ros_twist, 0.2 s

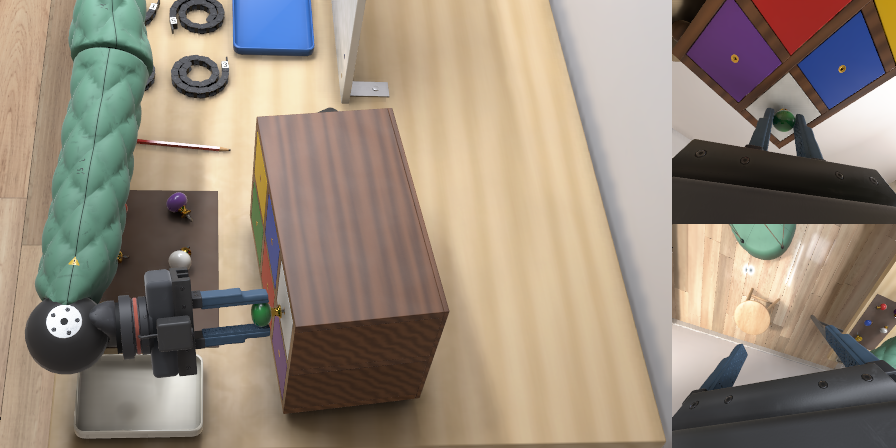R 541 48 400, 0 0 -100, 0 100 0, 110. L 986 466 165, 46 89 0, -54 28 79, 29. Camera 1497 42 1222, -42 43 -80, 61 79 10

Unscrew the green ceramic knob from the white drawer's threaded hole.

right_twist: {linear: {x: 0.000, y: 0.001, z: 0.000}, angular: {x: 0.00, y: 0.00, z: 0.00}}
right_gripper: {position: 0.110}
left_twist: {linear: {x: 0.002, y: -0.005, z: 0.002}, angular: {x: -1.01, y: -1.94, z: -0.01}}
left_gripper: {position: 0.025}
